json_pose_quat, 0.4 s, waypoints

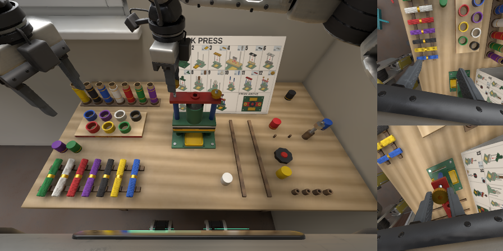R 441 41 263, 0 0 -100, 98 -18 0, 29. L 344 259 309, 0 0 -100, 94 -33 -1, 70. Base. Head 0 55. Camera 112 0 535, 57 0 -82, 0 -100 0
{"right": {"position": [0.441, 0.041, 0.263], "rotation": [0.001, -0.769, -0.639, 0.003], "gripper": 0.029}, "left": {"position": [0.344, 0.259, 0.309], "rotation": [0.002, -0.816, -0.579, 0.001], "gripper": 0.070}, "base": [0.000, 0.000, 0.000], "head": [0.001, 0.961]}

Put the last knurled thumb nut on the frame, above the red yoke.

{"right": {"position": [0.441, 0.041, 0.260], "rotation": [0.001, -0.769, -0.639, 0.002], "gripper": 0.018}}
